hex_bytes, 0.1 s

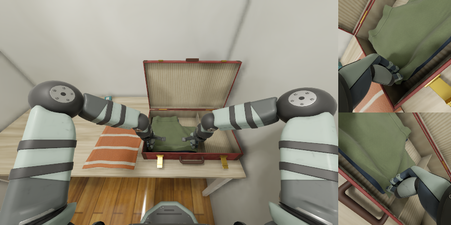R 134 592 305, -2 94 -35, 0 35 94, 1, tips 15 30 104, 19 44 106, 2 42 107, -11 38 102. L -96 595 310, -1 93 -35, -1 -35 -93, 1, tips 13 -29 105, 18 -43 106, 4 -42 105, -11 -38 102. Base. Head 0 46. Camera 657, 0 72 69, 100 0 0

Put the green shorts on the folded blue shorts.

8027F882380C8017FFFFF80080080080080080080080080080080080080180581E7E27FE800FFF800800800800800800800800800800800800800800800800800
